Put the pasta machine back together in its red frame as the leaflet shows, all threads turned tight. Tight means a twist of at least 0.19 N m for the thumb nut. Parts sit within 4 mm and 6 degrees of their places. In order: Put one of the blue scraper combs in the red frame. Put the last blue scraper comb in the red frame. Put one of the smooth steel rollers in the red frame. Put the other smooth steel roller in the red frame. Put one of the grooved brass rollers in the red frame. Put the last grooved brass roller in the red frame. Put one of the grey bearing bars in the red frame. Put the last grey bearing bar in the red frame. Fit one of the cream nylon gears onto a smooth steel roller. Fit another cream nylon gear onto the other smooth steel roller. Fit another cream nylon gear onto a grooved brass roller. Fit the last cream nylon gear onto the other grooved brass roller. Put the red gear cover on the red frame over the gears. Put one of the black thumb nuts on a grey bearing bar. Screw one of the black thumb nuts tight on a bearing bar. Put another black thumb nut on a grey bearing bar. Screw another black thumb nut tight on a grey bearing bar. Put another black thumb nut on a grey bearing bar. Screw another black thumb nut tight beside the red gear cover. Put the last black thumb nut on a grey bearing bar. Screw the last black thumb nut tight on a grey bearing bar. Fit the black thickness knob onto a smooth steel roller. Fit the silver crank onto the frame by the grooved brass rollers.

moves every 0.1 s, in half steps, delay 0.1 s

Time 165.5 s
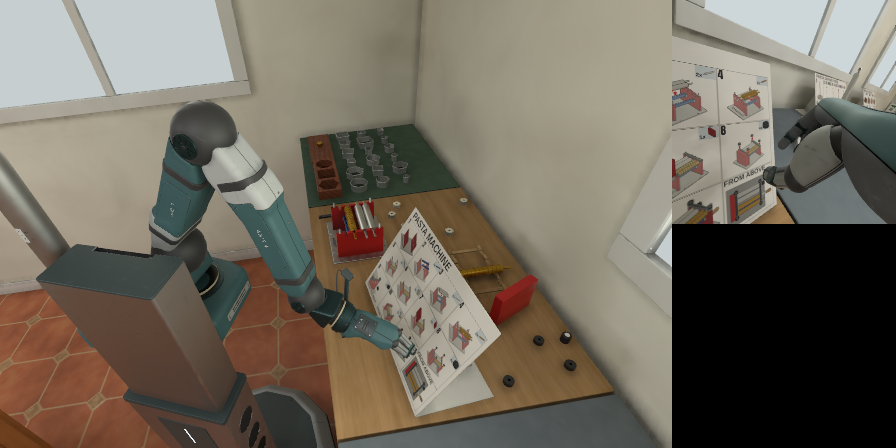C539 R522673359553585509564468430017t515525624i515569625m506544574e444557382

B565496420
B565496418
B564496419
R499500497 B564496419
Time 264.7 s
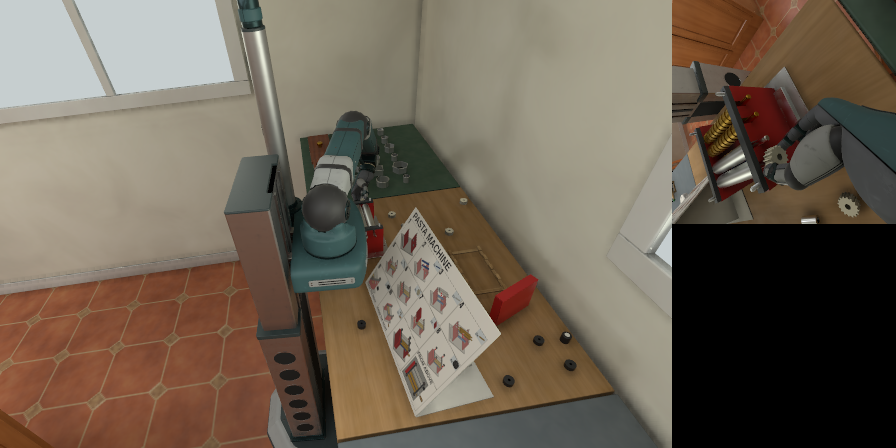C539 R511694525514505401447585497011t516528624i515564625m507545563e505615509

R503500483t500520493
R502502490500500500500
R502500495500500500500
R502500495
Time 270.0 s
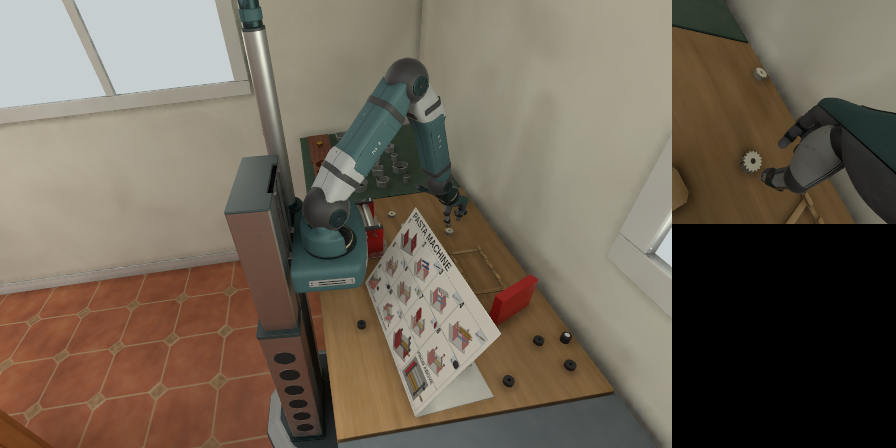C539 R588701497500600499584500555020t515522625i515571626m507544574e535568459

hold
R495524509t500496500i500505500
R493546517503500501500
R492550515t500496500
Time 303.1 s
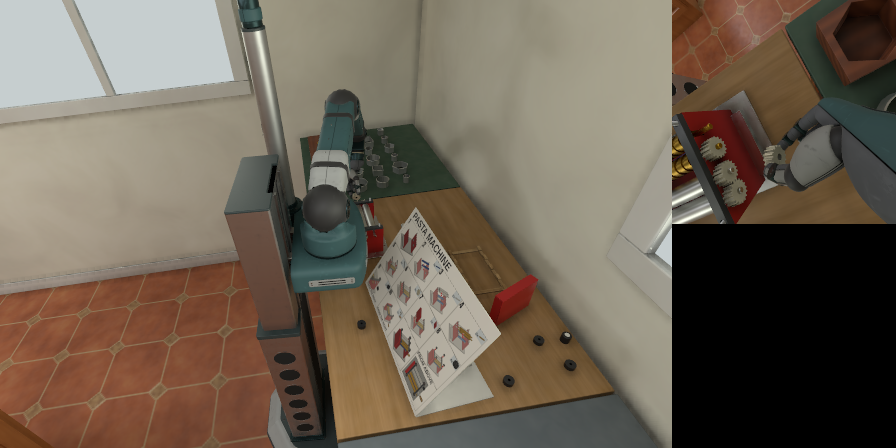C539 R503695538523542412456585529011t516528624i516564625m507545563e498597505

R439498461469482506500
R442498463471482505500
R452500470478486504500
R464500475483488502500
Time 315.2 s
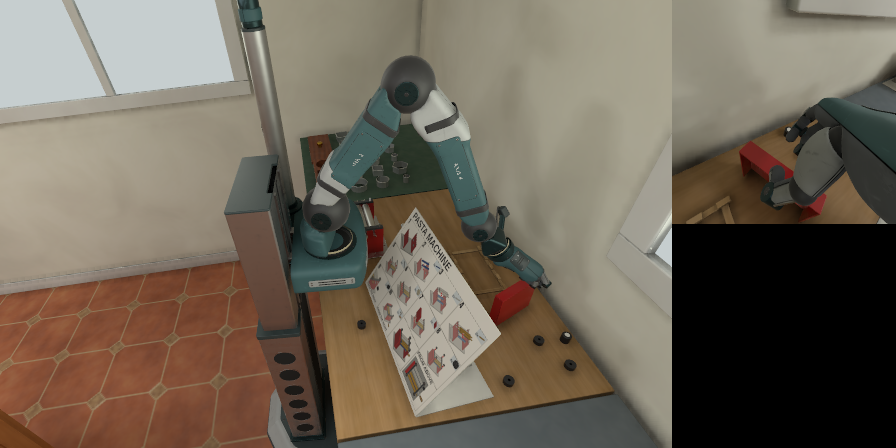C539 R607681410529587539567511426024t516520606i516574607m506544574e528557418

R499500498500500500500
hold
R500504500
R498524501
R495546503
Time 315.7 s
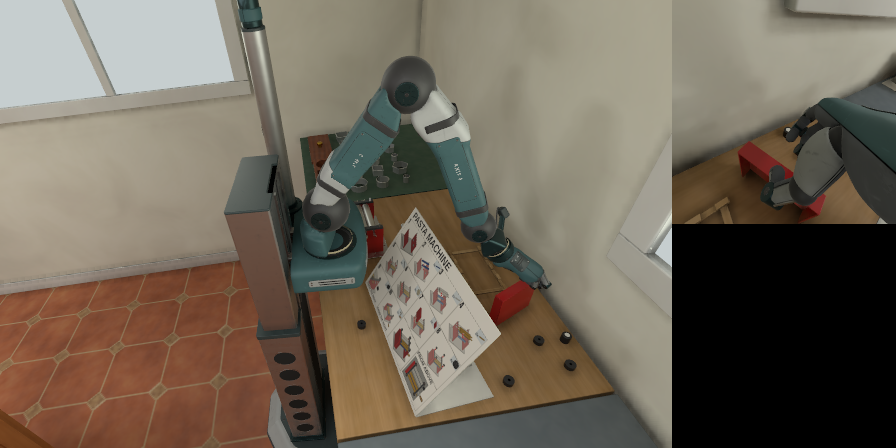C539 R607681410530587539566510426024t516520606i516574607m506544574e529557418

R495550503
R496540502502502499500
R496530502
R496524502
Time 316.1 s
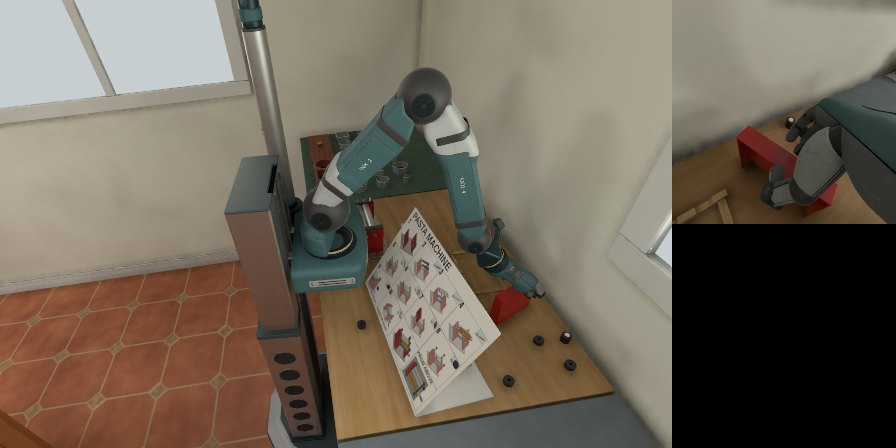C539 R606691410530587539566511426024t516520606i516574607m506544574e536562416

R500514500
hold
hold
hold
Rt501505500i501495500
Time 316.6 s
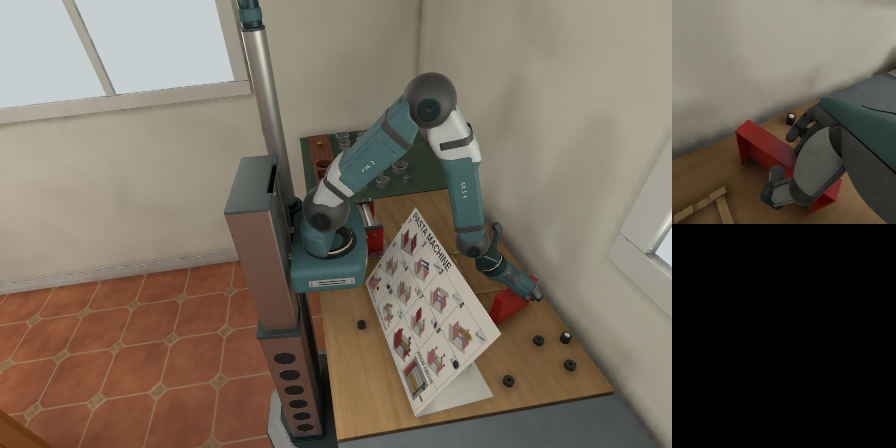C539 R606693410530587539566511426024t516520606i516574607m506544573e538564416

Rm500500501
Ri501495500
Ri500495500
Rt500501500i500495500
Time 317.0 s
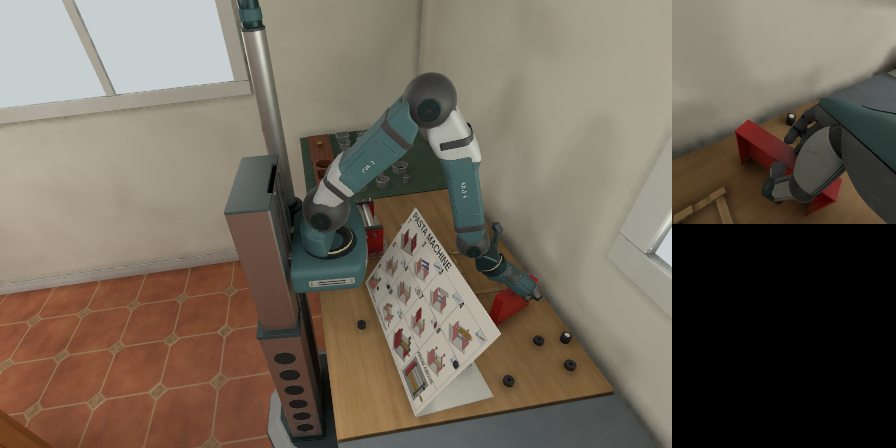C539 R606693410530587539566511426016t517525606i517569607m506544573e538564416

Rt500502500i500495500
Rt500503500i500495500
Rt500501500i500499500
Rt500501499i500498499m501500500
Rt500505498i501495497m500500497
Rt500507497i501493496
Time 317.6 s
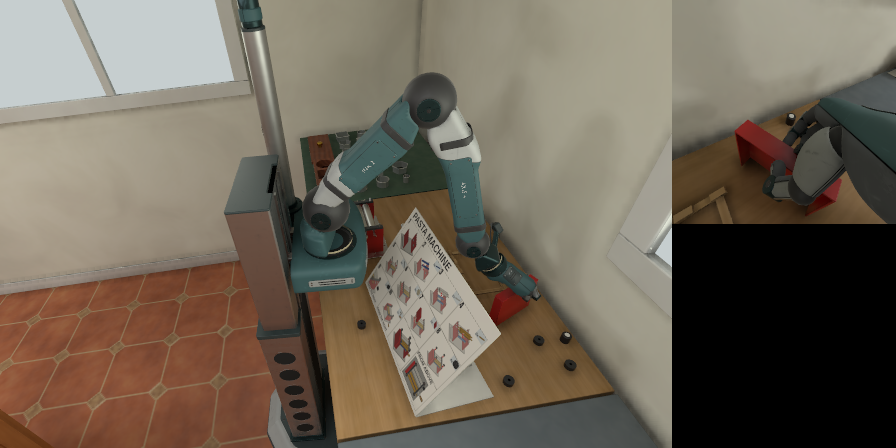C539 R606693410530587539566511426013t517526606i518564608m507544573e538564416

Rt500506498m500500497
R500498500t500506498i501492497m500500497
R500486500t500504499i501493497m500500497
R502472499t500502500i501495499m500500497
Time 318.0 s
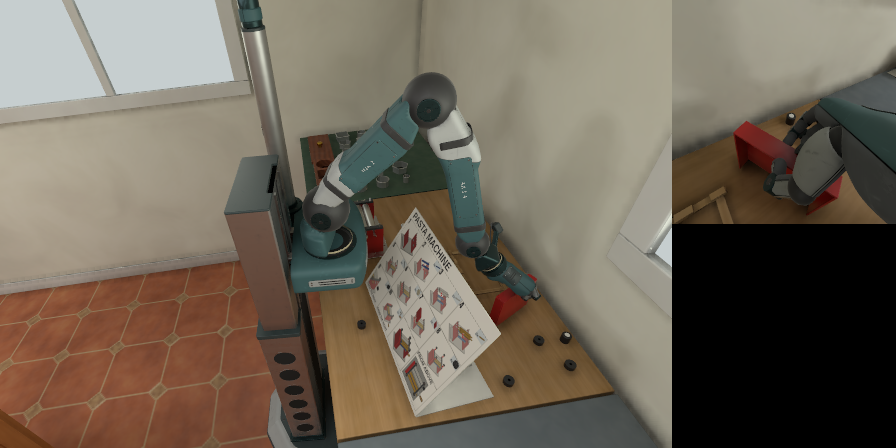C539 R606693410530587539566511425011t517528606i518564608m506544569e538564416

R504460498t500501499m500500497
R503456496t500501499m500500497
R501470497t500502499i501495498
Rt500503499i501494497m500501498
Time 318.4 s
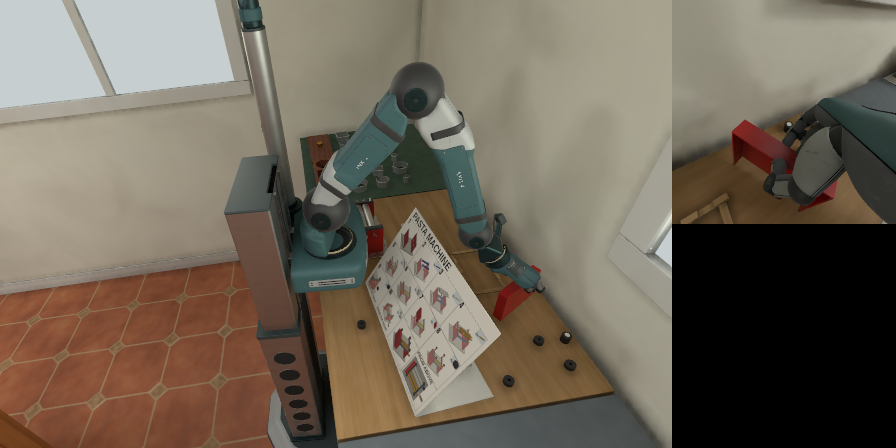C539 R606685410530587539566511425011t518528606i518564608m506544565e532559417

Rt500504498m500501498
Rt500505497i501493496
R502498504500498500500t500506497i501491496
R502494519500494500500
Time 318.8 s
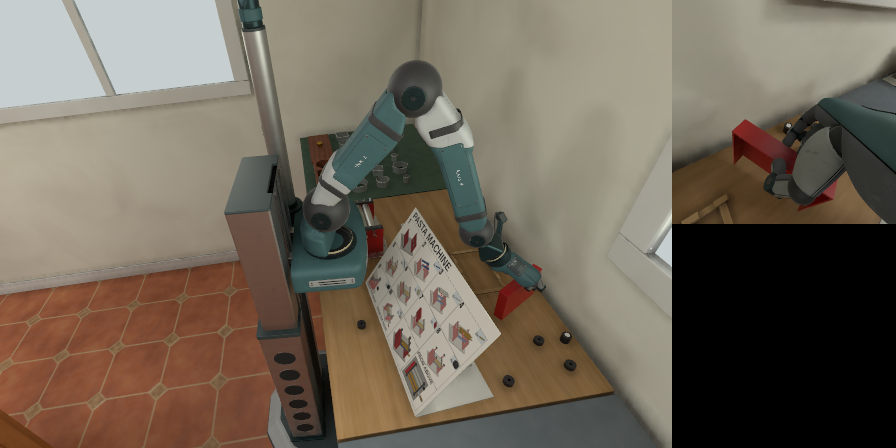C539 R606685410530587539566511425011t518529607i518564608m506545563e531558417

R502492541500490500500
R503488565500484500500
R505484584500480500500
R503480598500478500500
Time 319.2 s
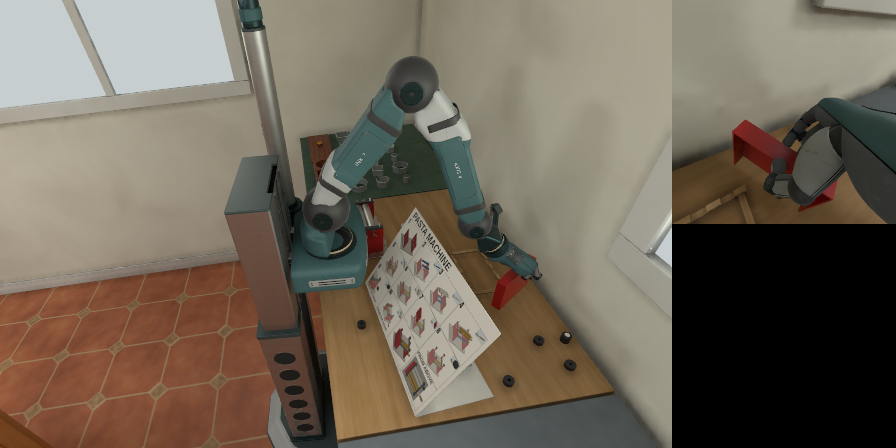C539 R607683420527587541572510431011t518529607i517564608m506545563e530558420

R500478606500476500500
R496478611500474500500
R489480612500474500500
R481486613500474500500
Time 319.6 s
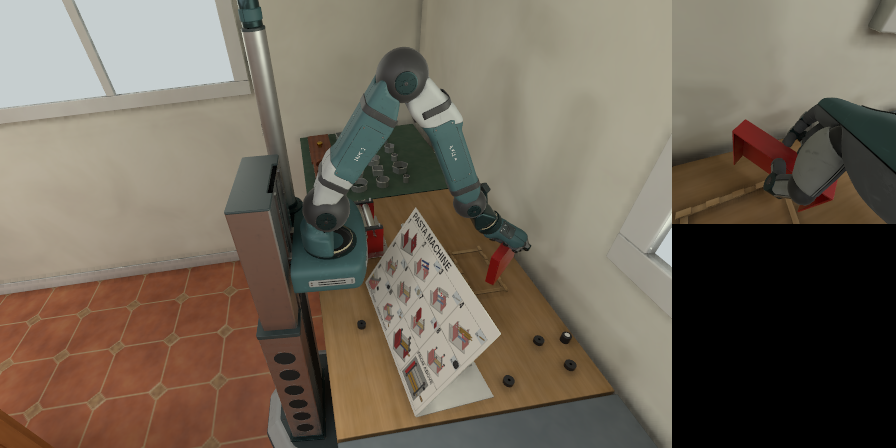C539 R606678444518587545584510447011t518529607i517564608m506545563e526555430

R477492613502474499500
R472496613503474501500
R468498613501474502500
R462498611500474500500
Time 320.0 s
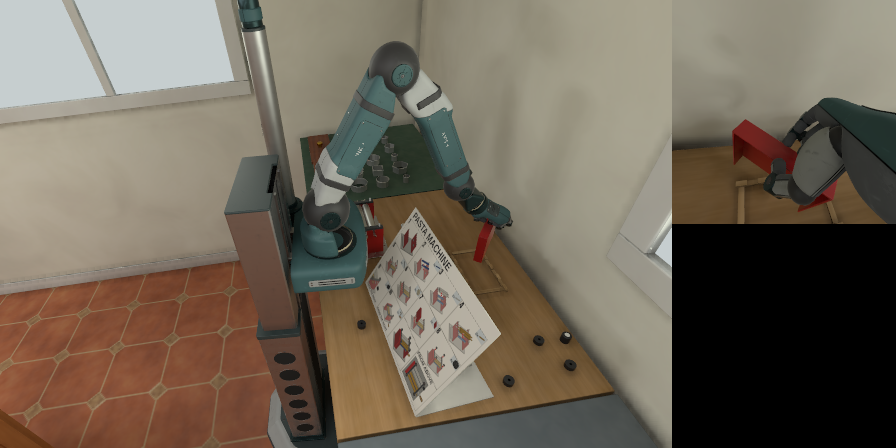C539 R601677463510587548592511461011t518529607i517564608m506545563e524554435

R456498608502474499500
R451500606502474499500
R447500603500474500500
R442500601501474502500
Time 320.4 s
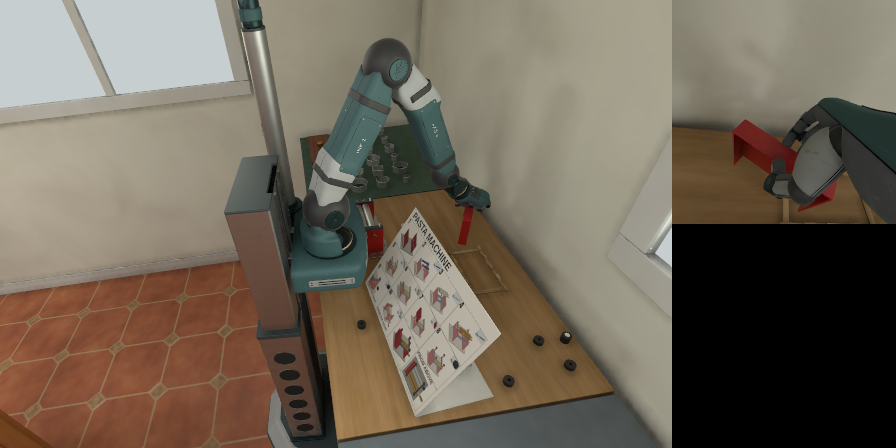C539 R592677485501587549597510479011t518529607i517564608m506545563e522554443

R438500598501474502500
R432500595500474500500
R428498590502474499500
R423500588500472500500
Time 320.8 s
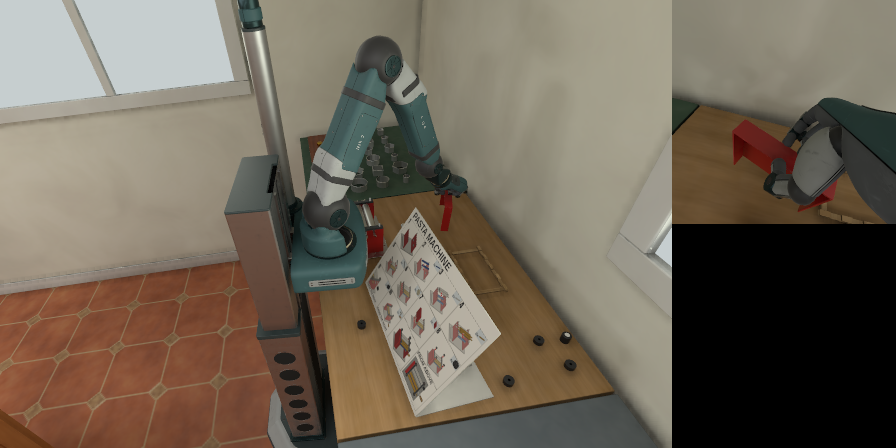C539 R577677506491587548599510500011t518529607i517564609m506545563e517554451

R419502585498472501500
R417508582498470501500
R416512578496468500500
R411516574494466501500
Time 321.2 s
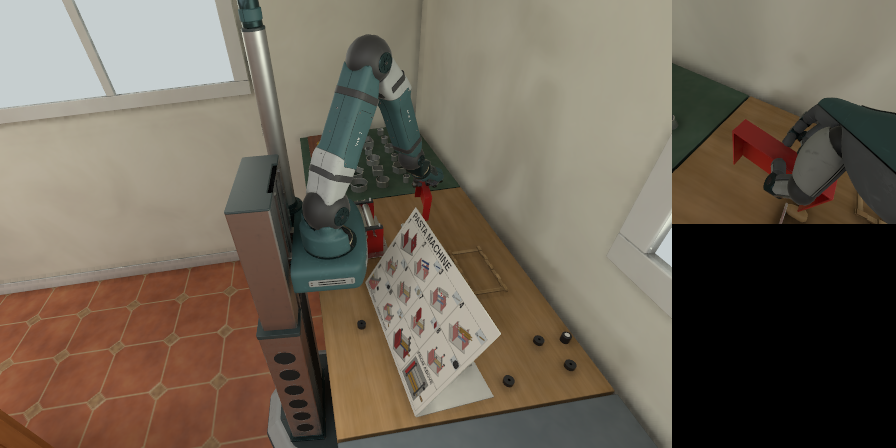C539 R560679522481589542597511521011t518529607i517564609m506545563e513555458

R409516568493466499500
R408516562493468499500
R409516555493468499500
R421514544496474500500
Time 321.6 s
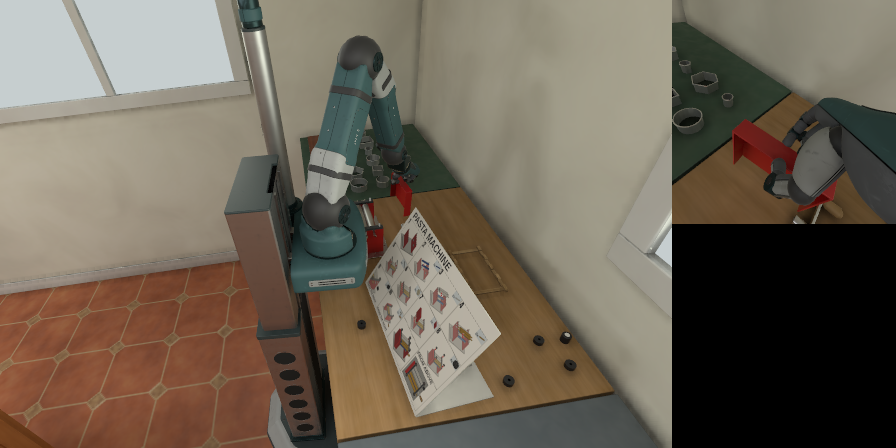C539 R544682533474591533591511540011t518529607i517564609m506545563e509556463

R439510536497480499500
R464504522498488501500
hold
hold
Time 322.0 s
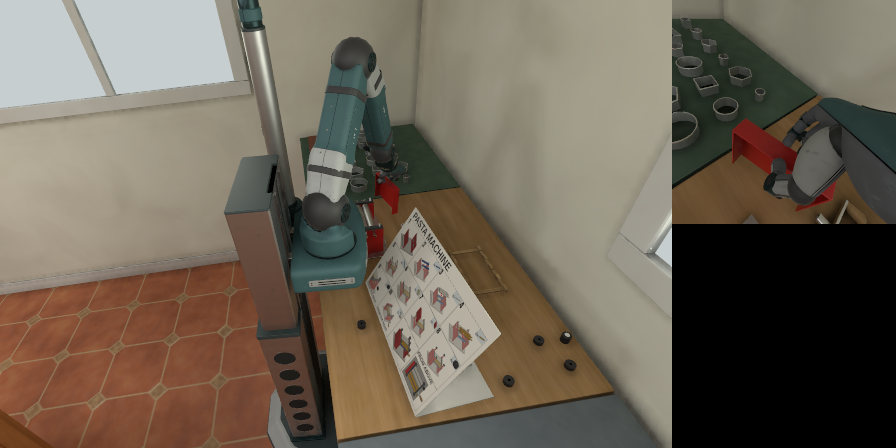C539 R534684538471592527585512551011t518529607i517564609m506545563e506557468

R497500499
hold
hold
R500506500501496497500
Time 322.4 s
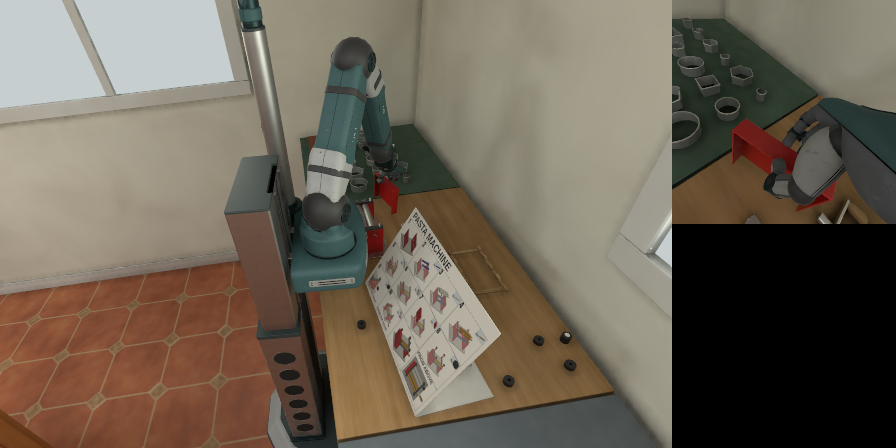C539 R534684538470592527585512551011t518529607i517564609m506545563e506557468

R500514500501492493500
R497518499500490491500
R497516499501492493500
R499516498502494495500
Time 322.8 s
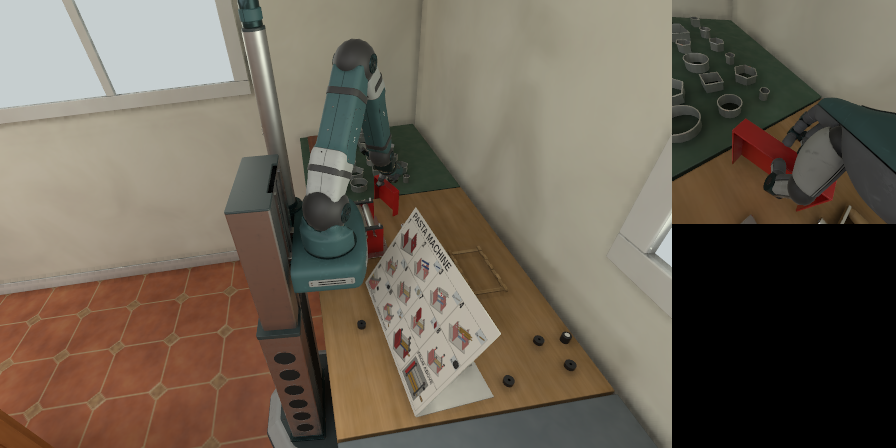C539 R533687538473593526583508556011t518529607i517564609m506545563e507558470

R500514500
R500514500501498497500
R500514500
R500516500
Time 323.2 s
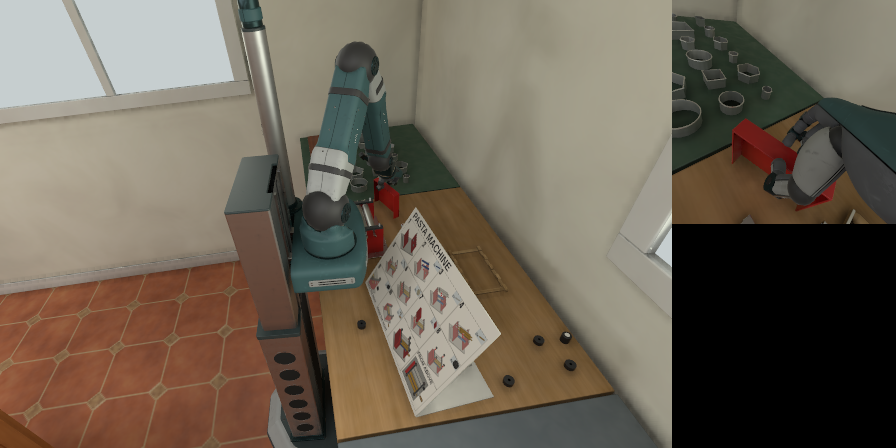C539 R533690538475593526581506558011t518529607i517564609m506545563e508560472

R500514500
hold
Rt499505497i502491494
hold
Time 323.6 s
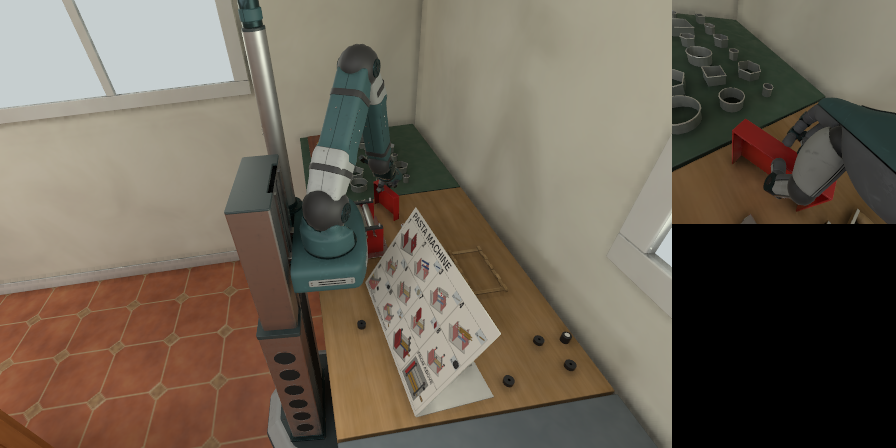C539 R533692538475593526581506558011t518529607i517564608m506545563e509562474

hold
R500500500t500503499i501495498
Rt501500500i500500501
Rt500498500i500502500
Rt499495500i499504500
Rt499494500i499506499m500499503
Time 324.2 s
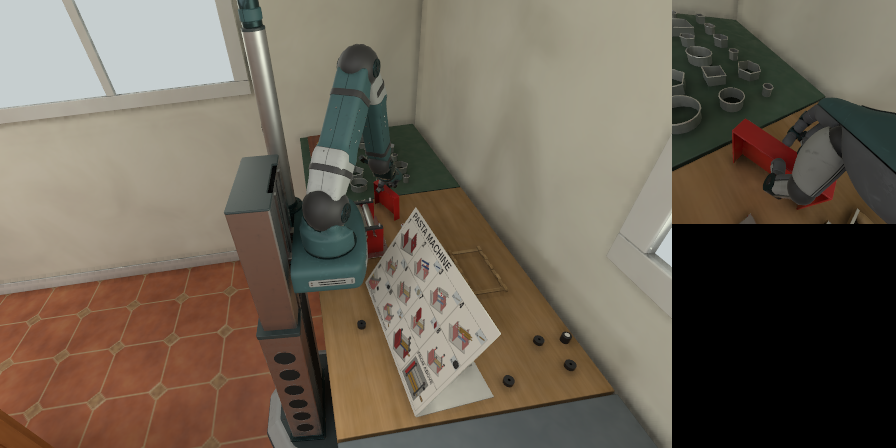C539 R533692538475593526581506558012t518528607i518565608m506545563e509562474

Rt499497500m500500506
Ri500502500m500499507
Rt500501500m500500506
R500488500i500499500m500500505
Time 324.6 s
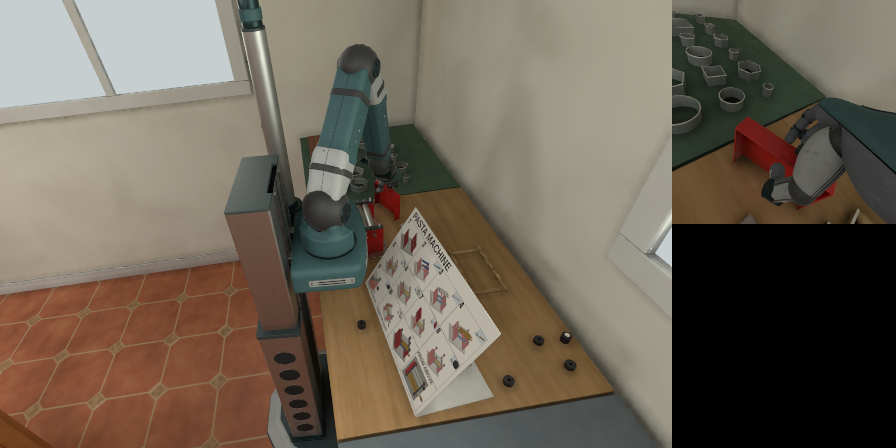C539 R533692538475593526581506558019t517523607i517571608m506544570e509562474

R502468499
R500452504499496498500m500500502
R499446516496490495500
R498456532493482490500
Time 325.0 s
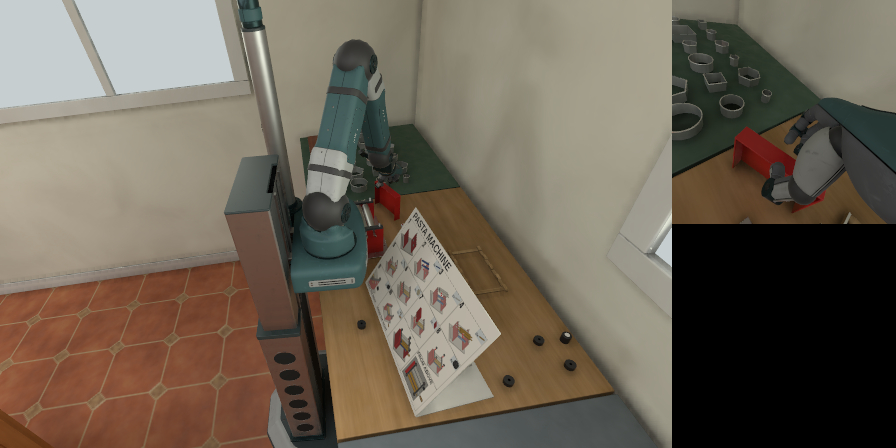C539 R533685539475594525580505559018t517524607i517570608m506544574e507559470

R497476546493474486500
R496492555491468482500
R495500558491468482500
R495500558493468481500
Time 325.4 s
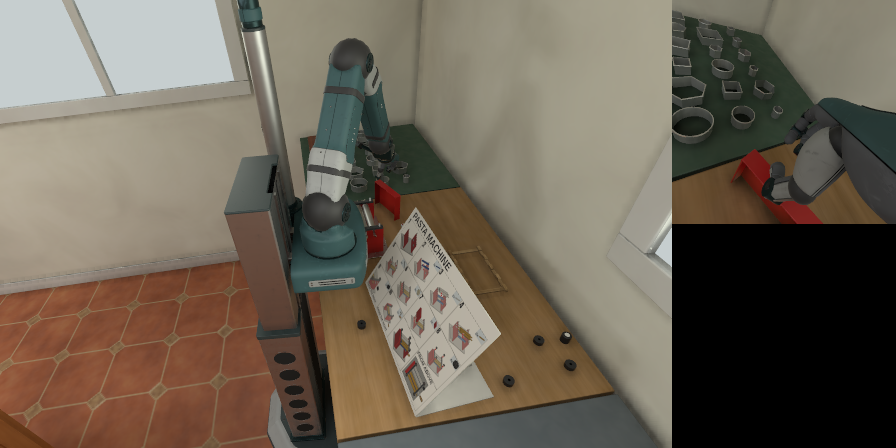C539 R533681548482597515568501574018t517524607i517570608m506544574e504558470

R496498555493468481500
R496496555493468481500
R494498556493468481500
R494500556493468481500
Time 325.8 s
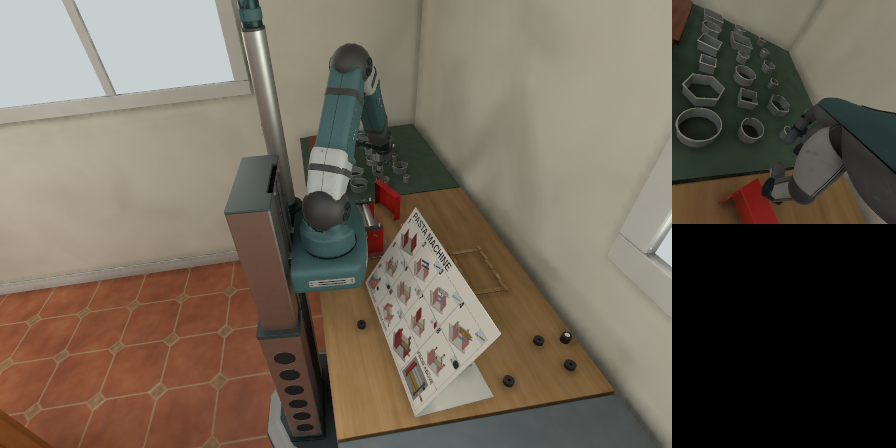C539 R533681560493600507548498588018t517524607i517570608m506544574e504562476

R494498556493468481500
R494498556495468480500
R496500555495468480500
R494498556495468480500
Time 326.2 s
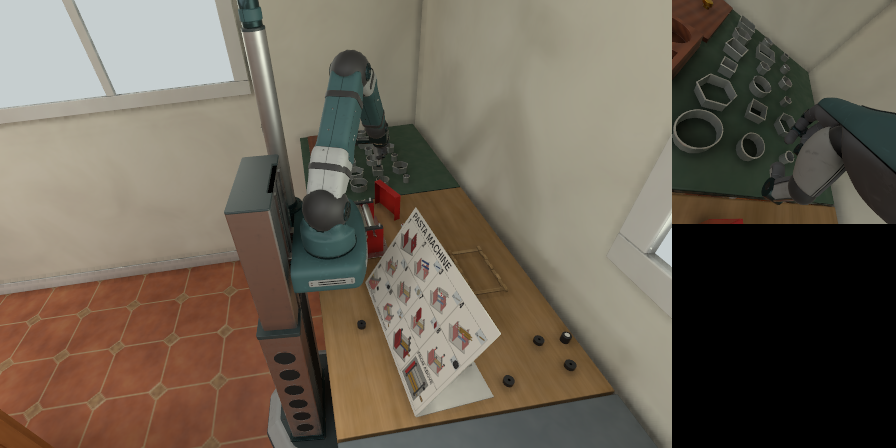C539 R532681572507600502526497596018t517524607i517570608m506544574e504567482

R494498556495468480500
R494498556494468478500
R494500556494468478500
R494500556495468480500
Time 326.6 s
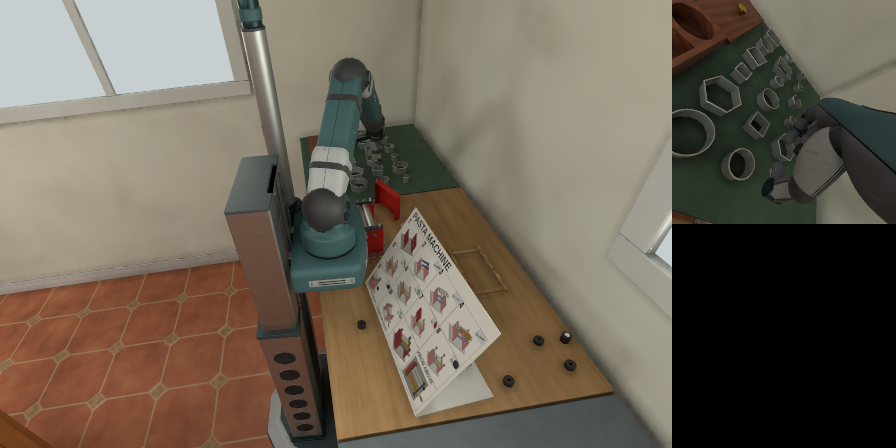C539 R532680584521598500502500600018t517524607i517570608m506544574e503573488

R494500556495470480500
R494498556497468479500
R494500556496468478500
R496500551495470480500
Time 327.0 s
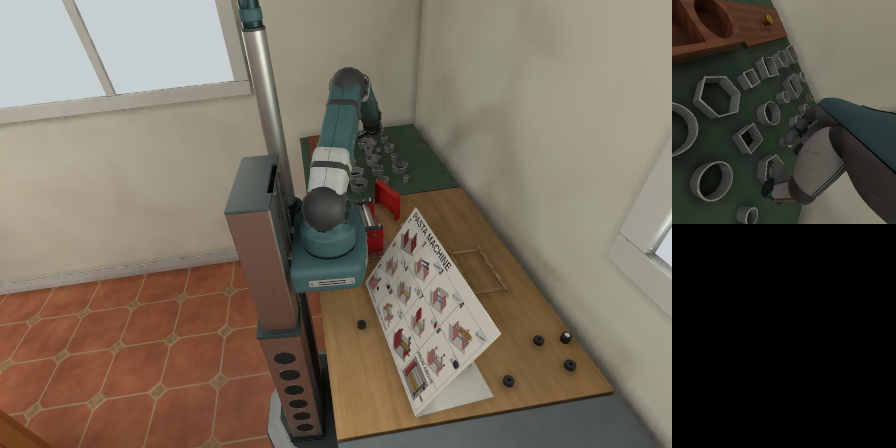C539 R531680596536593503480505598018t517524607i517570608m506544574e503580494

R497500544496474482500
R495500531498482487500
R496500515
hold
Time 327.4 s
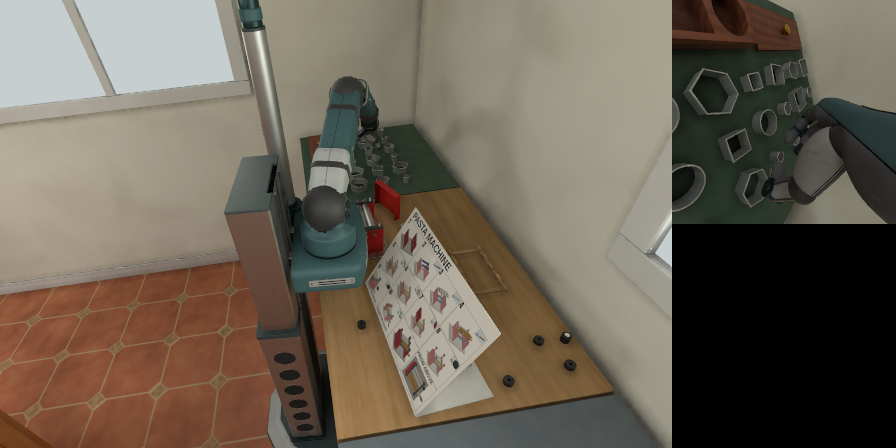C539 R531680604545589507465511593018t517524607i517570608m506544574e502587499

hold
hold
B497500496
B492500488
B485500478
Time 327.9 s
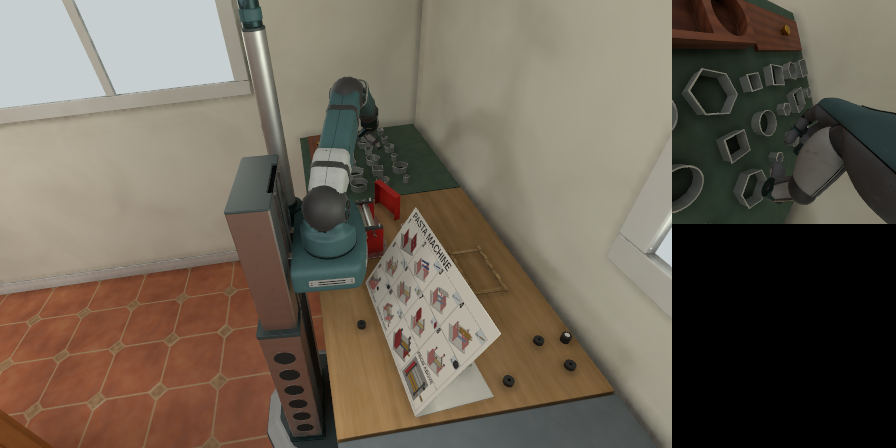C539 R531680604545589507465510593018t517524607i517570608m506544574e502587499

R499498498 B479501469
R502498499 B473501460
B468501454
B462502447
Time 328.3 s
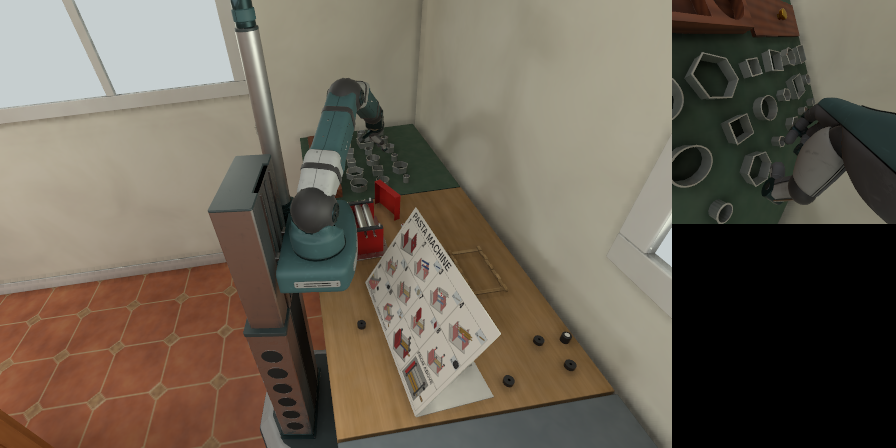C539 R538680598546589503473510596018t517524607i517570608m506544574e500587496

R499500498 B458502439
B453503433
B450503428
B447504423
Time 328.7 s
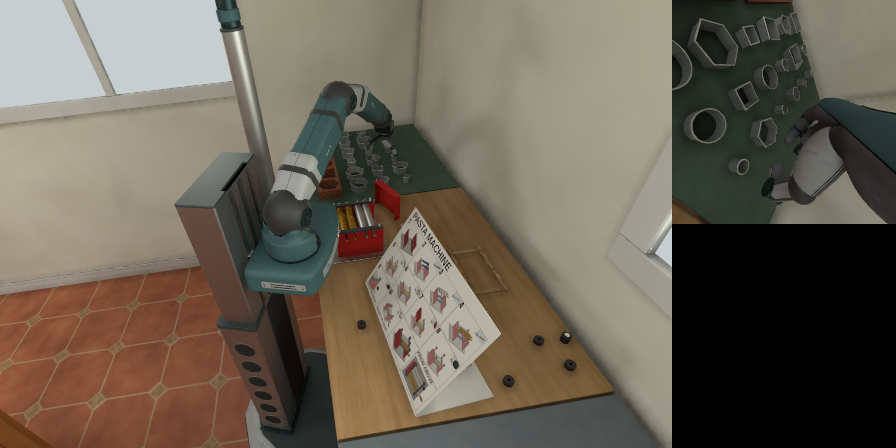C539 R551680582545589494493510599018t517524607i517570608m506544574e492587489

R500500500 B445504420
B443504418
B442505417
B441505415
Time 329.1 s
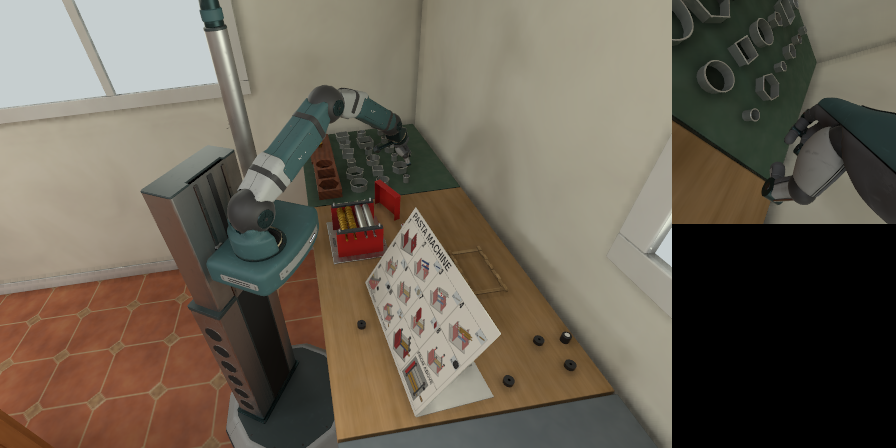C539 R561680563543589485514510599018t517524607i517570608m506544574e485587485

B441505417
B443504420
B444504421
B447504424
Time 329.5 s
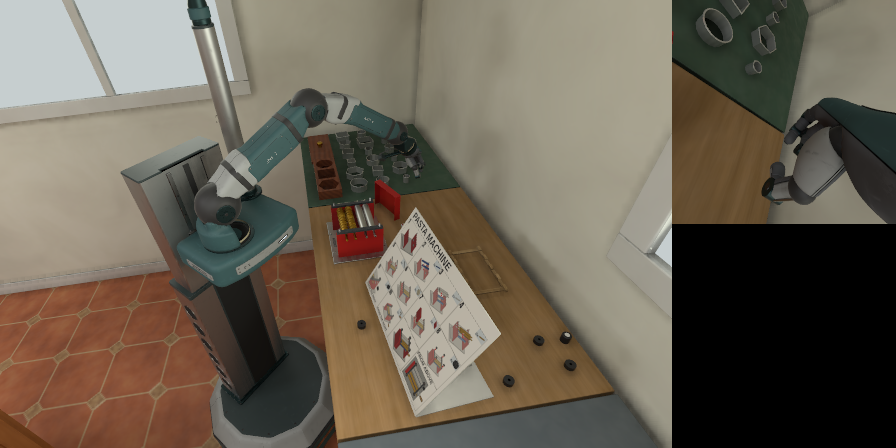C539 R567680538538589474538510592018t517524607i517570608m506544574e475587481

B450504427
B454504433
R500500500 B457503440
B462503448
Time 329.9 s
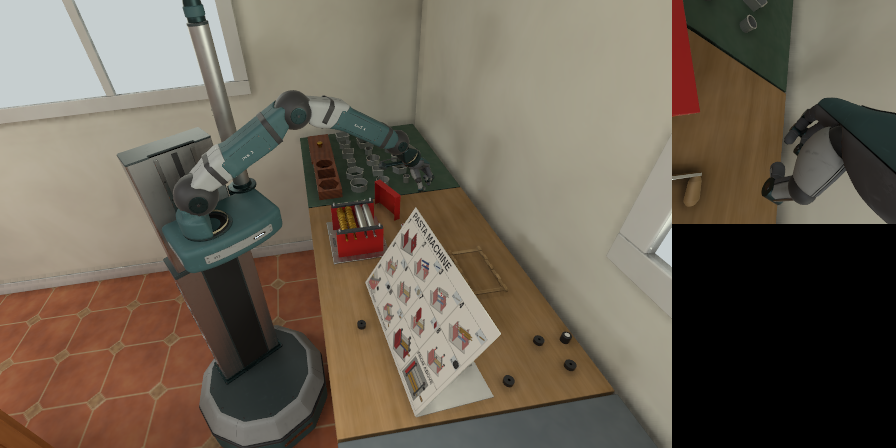C539 R567680515531589467557510582018t517524607i517570608m506544574e465587480

B468502455
R500500498 B473502462
R500500500 B479501471
B485501479
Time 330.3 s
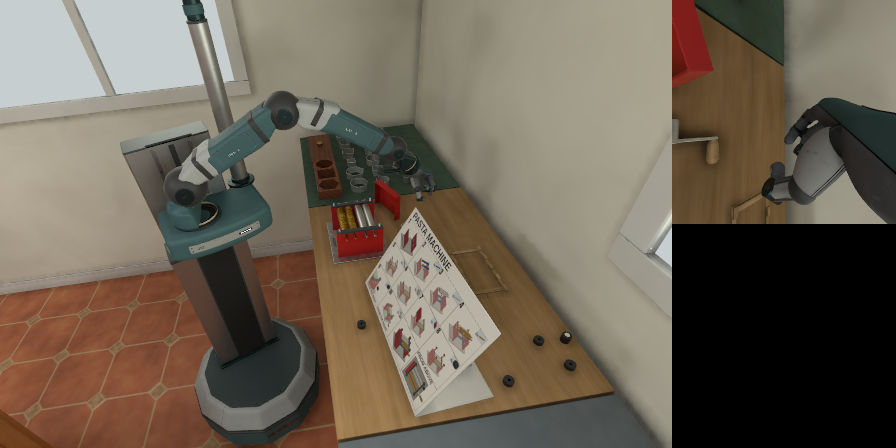C539 R565680501526589463568510573018t517524607i517570608m506544574e458587480

B491501487
R500500500 B495501493
R500500500 B493501495
B484501493
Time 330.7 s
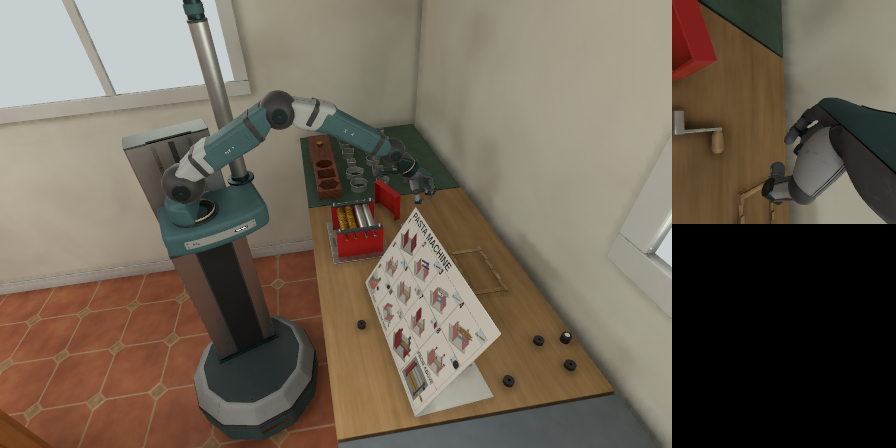C539 R563680499525589462570510570018t517524607i517570608m506544574e456587482

B473501490
B463501491
B454501490
B447501487
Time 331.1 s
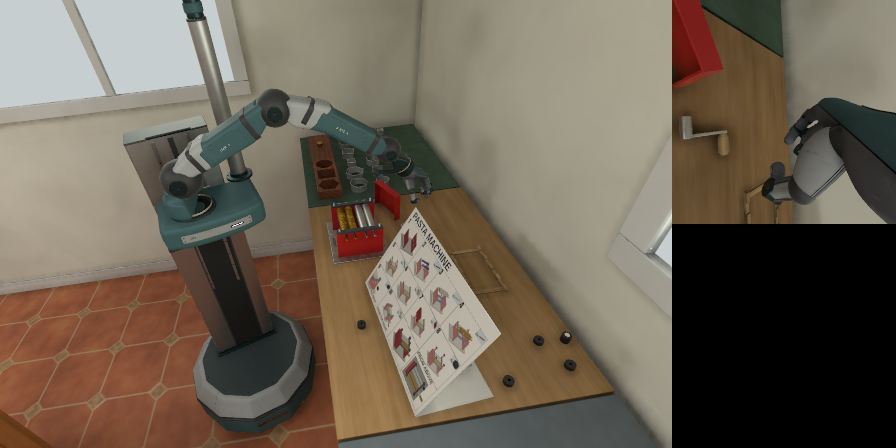C539 R559680501523589461573510568018t517524607i517570608m506544574e451587488

B440501484
B435501482
B432501481
B430501480
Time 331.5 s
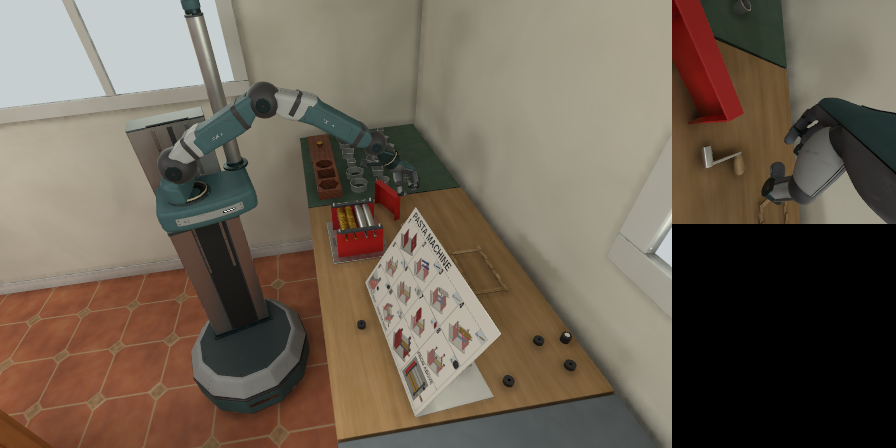C539 R550680513521589460577510563018t517524607i517570608m506544574e442587506

R500500498 B430501479
B432501479
B436501480
B440500482
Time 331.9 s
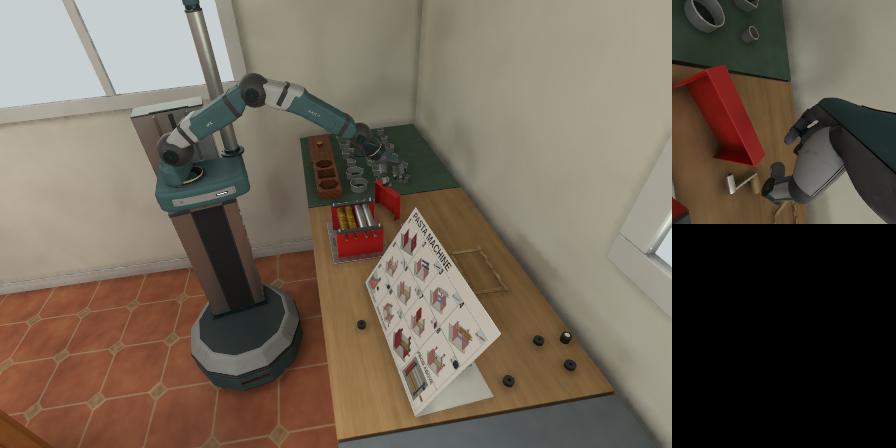C539 R540680528519589458581510558018t517524607i517570608m506544574e431587528

B448500484
B455500485
R502500498 B464500487
B474500491
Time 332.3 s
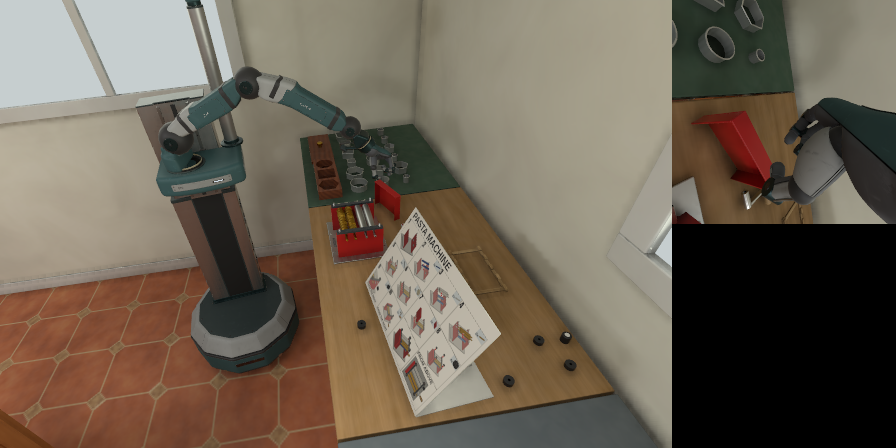C539 R532680541516589457584510554018t517524607i517570608m506544574e423587549

B484500495
hold
hold
R500500498
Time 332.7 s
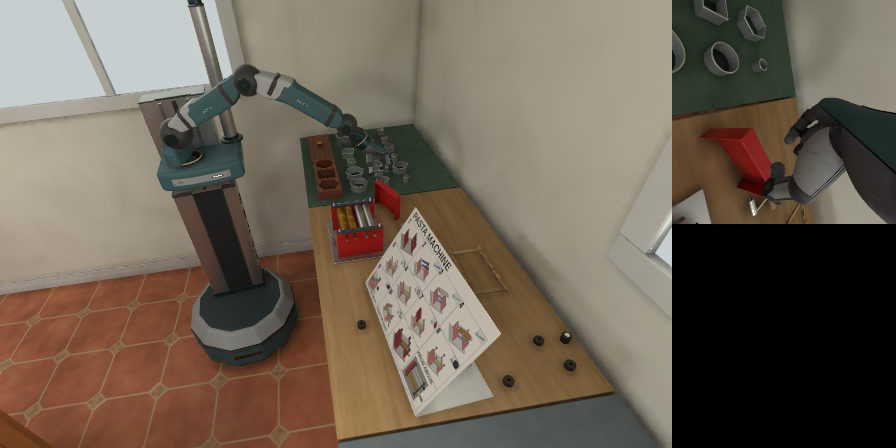C539 R530680546516589457584510553018t517524607i517570608m506544574e422587553

hold
hold
hold
R513500484502504501500t500498500i500502500 B500500500
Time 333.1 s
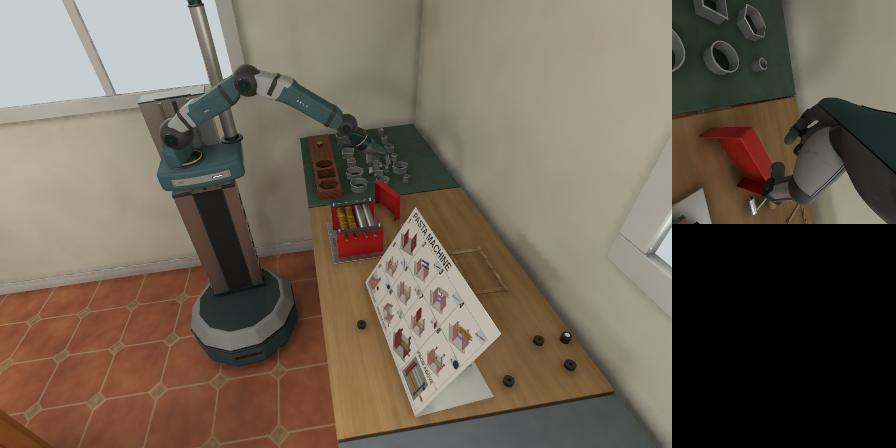C539 R530680545516589457584510553018t517524607i517570608m506544574e422587552

R523500469502508501500t500497500i500503500
R528500464504510501500
R525500469504508501500
R515500480502506501500
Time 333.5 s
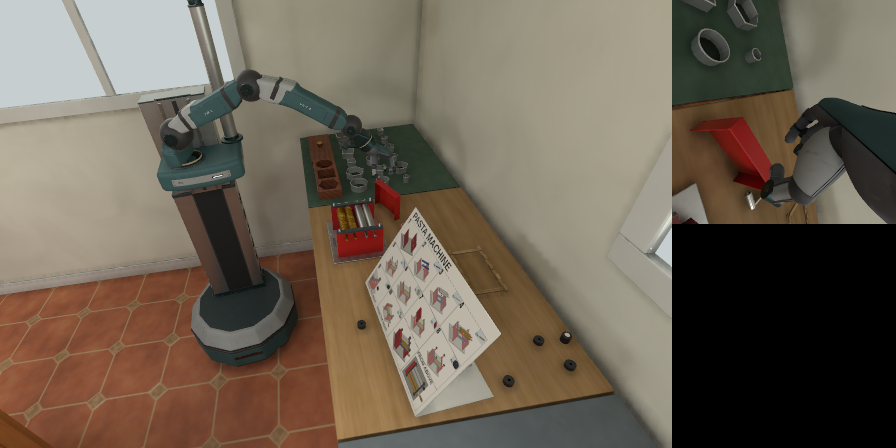C539 R534680540513590458587510549021t517522607i517572608m506544574e424592550

R504500493
hold
hold
hold
